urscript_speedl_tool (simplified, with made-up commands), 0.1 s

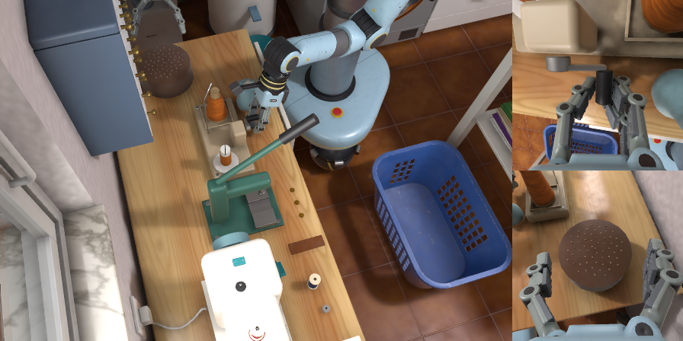R -234 1033 932, 7 59 -80, -99 -4 -11, 104. L 26 1135 710, -24 93 -29, -28 22 93, 4. Camera 1161, 2 89 46, 100 -2 0

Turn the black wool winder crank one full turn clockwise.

right: speedl(in_tool([-0.010, 0.003, -0.015, -0.01, 0.00, 0.01]), a=5)
right: rq_move(0)
left: speedl(in_tool([0.008, 0.017, 0.001, 0.00, 0.00, 0.01]), a=5)
left: rq_move(248)
